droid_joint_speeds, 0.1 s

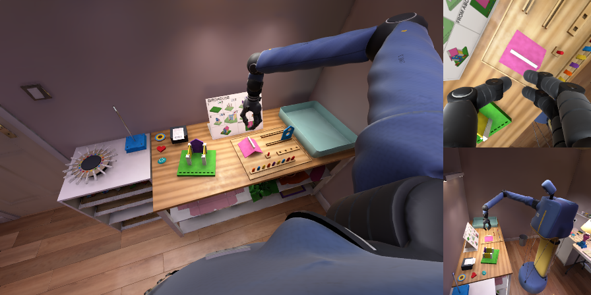R joints 102 54 -121 95 -70 5 -75, 754 -471 237, -3 -1 -100, -90 -43 4, 18, tips 0 -21 177, 15 19 178, -15 19 178. Torso joints 859. Base. Head -22 50. Camera 129 -37 910, 59 -24 -77, -37 -93 0

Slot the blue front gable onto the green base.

[0.03, 0.28, -0.06, -0.25, -0.03, 0.07, 0.01, 0.88, 0.000, 0.000, 0.000, 0.000, 0.000, 0.000, 0.000, 0.000, 0.000, -0.019, 0.000, 0.000, 0.00, 0.00, 0.00]
